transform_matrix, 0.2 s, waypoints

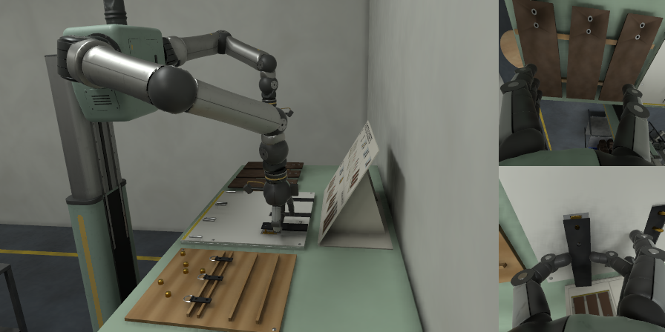R 555 -146 26, 1 13 -99, 2 99 13, 25, tips 0 -24 129, 23 77 145, 0 19 131, -23 78 145. L 444 399 145, -1 -1 -100, 1 -100 1, 126, tips 0 76 145, 23 -74 147, 0 -74 147, -23 -74 147. Base. Camera 718 -1165 505, -22 94 -28, 98 21 -6
right matrix: -1.000 0.019 0.013 0.555 0.021 0.991 0.134 -0.146 -0.011 0.134 -0.991 0.026; gripper: 0.025; thumb: 0.000 -0.024 0.129; index: 0.023 0.077 0.145; middle: 0.000 0.019 0.131; ring: -0.023 0.078 0.145
left matrix: 1.000 0.007 -0.010 0.444 0.007 -1.000 -0.005 0.399 -0.010 0.005 -1.000 0.145; gripper: 0.126; thumb: 0.000 0.076 0.145; index: 0.023 -0.074 0.147; middle: 0.000 -0.074 0.147; ring: -0.023 -0.074 0.147
base: 0.000 0.000 0.000

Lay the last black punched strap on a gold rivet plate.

right matrix: -1.000 0.020 0.007 0.555 0.021 0.990 0.138 -0.146 -0.004 0.138 -0.990 0.015; gripper: 0.011; thumb: 0.000 -0.019 0.127; middle: 0.000 0.009 0.126
left matrix: 1.000 0.000 -0.001 0.444 0.000 -1.000 0.001 0.399 -0.001 -0.001 -1.000 0.145
base: 0.000 -0.001 0.000
